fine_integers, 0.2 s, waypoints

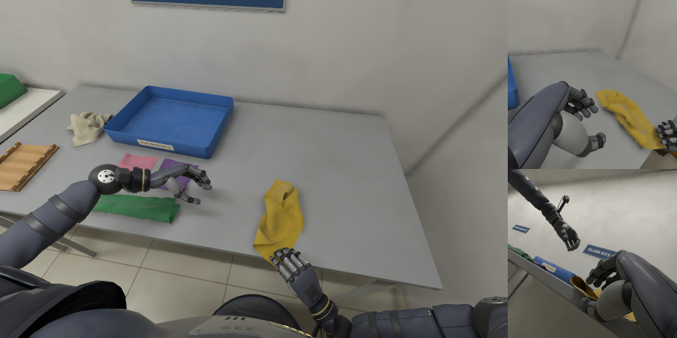R 284 -25 8, 60 71 -38, 24 29 93, 24, tips 15 29 124, 21 66 125, 4 70 125, -13 68 122, -27 70 110. L 393 209 149, -18 -75 -64, -93 34 -13, 34, tips 15 -22 124, 21 -71 125, 4 -71 125, -13 -71 122, -28 -74 109. Base. Head 10 52. Camera 124 13 643, 60 11 -79, 17 -98 0
28410,-2454,776,7957,21905,14703,2423,1539,2883,12393,2114,6624,12510,418,6987,12524,-1287,6797,12160,-2749,6996,10961,39333,20896,14896,13095,-19939,7674,3395,1498,-2223,12412,2118,-7097,12533,380,-7138,12532,-1295,-7142,12163,-2790,-7365,10946,0,0,0,1753,9092

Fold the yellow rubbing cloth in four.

28288,-2566,1009,7944,21946,14751,1640,1537,3191,12399,2114,6191,12515,419,6388,12495,-1286,6160,12161,-2753,6419,10963,39308,20856,14873,13095,-19937,7676,3332,1490,-2237,12415,2112,-7012,12530,383,-7123,12528,-1290,-7055,12157,-2786,-7384,10946,1,-1,-11,1768,9088
